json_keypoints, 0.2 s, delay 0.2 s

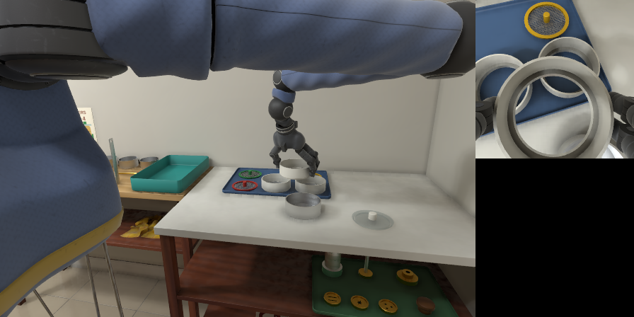R 831 -305 128, 49 -6 -87, -13 -99 0, 113, tips 0 -70 177, 15 66 178, -15 66 178. Base. Camera -153 -566 461, 86 44 -28, 44 -90 -4
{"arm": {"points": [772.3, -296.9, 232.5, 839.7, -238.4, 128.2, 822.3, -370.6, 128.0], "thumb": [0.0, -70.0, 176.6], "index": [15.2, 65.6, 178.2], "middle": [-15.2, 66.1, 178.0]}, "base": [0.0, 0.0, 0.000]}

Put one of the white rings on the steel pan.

{"arm": {"points": [698.2, -337.7, 233.9, 766.0, -289.8, 128.9, 744.9, -406.4, 128.9], "thumb": [0.0, -59.9, 177.2], "index": [15.2, 57.7, 178.6], "middle": [-15.2, 59.0, 179.2]}}
